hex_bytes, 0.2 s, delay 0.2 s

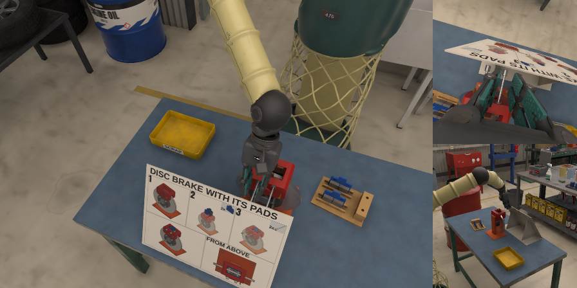R 56 704 375, -15 94 -30, -90 0 43, 24. Base. Camera 976, -5 80 59, 100 6 0

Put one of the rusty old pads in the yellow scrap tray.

73D8087AB738755ADEC81800800800
